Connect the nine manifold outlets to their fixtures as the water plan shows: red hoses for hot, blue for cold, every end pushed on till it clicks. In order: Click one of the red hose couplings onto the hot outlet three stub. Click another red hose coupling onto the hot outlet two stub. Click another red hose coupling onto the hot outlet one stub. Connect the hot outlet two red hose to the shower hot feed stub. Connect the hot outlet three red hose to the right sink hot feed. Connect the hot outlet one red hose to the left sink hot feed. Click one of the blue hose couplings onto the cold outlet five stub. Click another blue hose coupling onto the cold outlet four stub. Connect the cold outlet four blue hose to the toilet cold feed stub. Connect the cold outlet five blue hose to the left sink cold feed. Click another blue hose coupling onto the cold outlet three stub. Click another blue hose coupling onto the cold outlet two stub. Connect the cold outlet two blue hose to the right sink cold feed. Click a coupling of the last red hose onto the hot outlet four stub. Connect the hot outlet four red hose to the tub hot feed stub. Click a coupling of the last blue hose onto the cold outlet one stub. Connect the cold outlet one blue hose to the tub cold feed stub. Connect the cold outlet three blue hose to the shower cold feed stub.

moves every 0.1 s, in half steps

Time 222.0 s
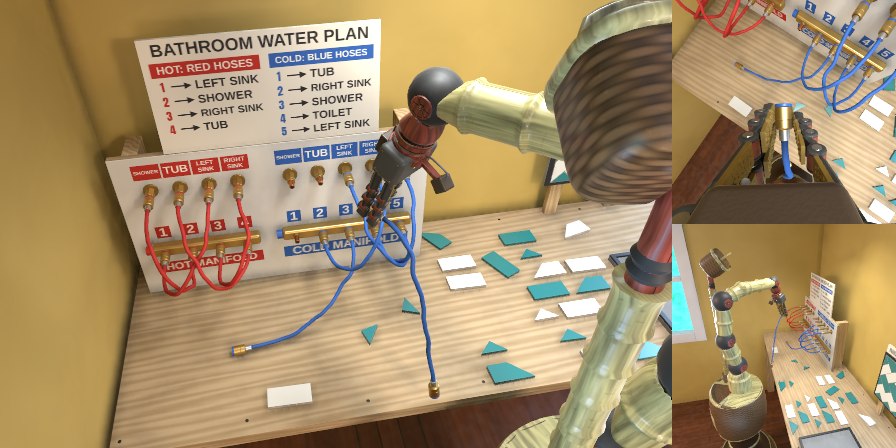C539 R513651451472592528570500571022e611594363

hold
hold
hold
hold
hold
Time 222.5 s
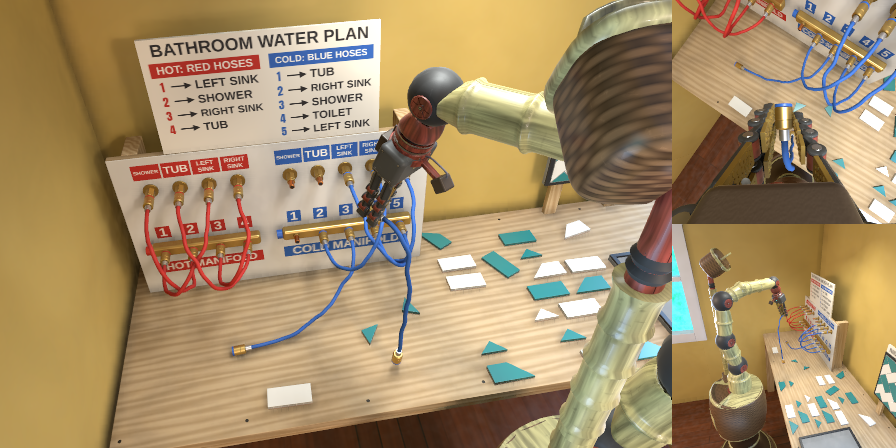C539 R513651451472592528570500571022e611594363

hold
hold
hold
hold
hold
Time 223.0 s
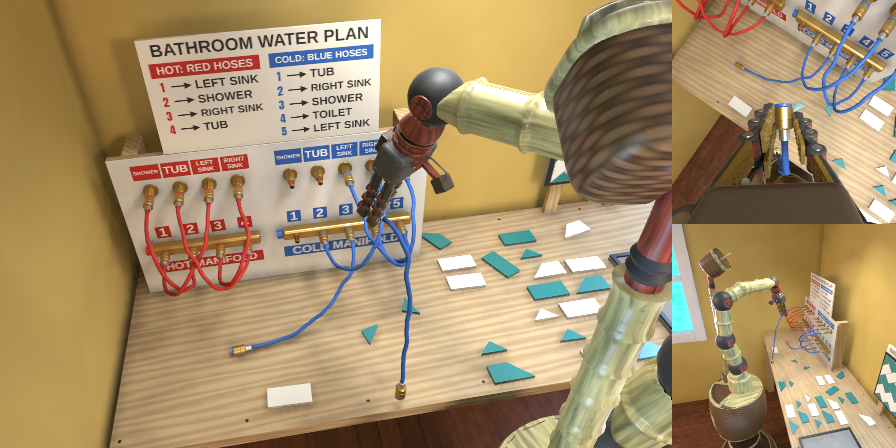C539 R513651451472592528570500571022e611594363

hold
hold
hold
hold
hold
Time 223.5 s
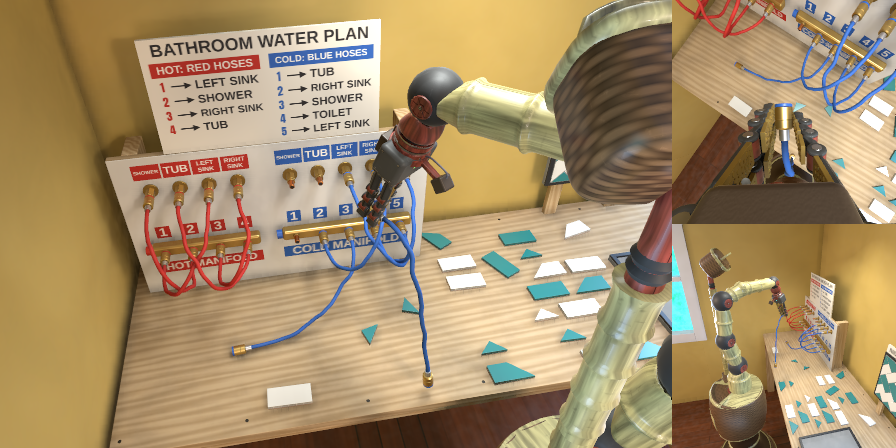C539 R513651451472592528570500571022e611594363

hold
hold
hold
hold
hold
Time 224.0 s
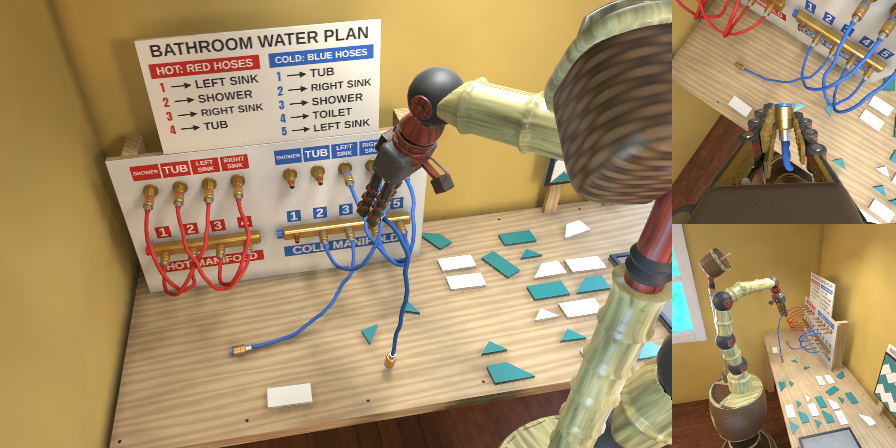C539 R513651451472592528570500571022e611594363

hold
hold
hold
hold
hold
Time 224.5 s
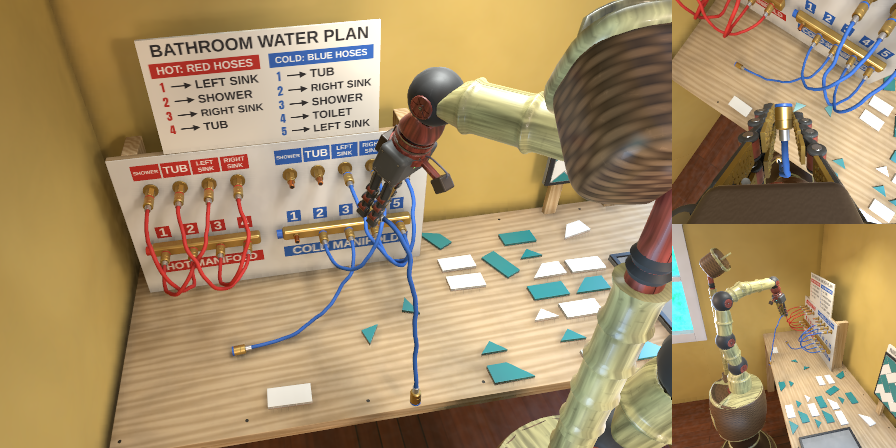C539 R513651451472592528570500571022e611594363

hold
hold
hold
hold
hold
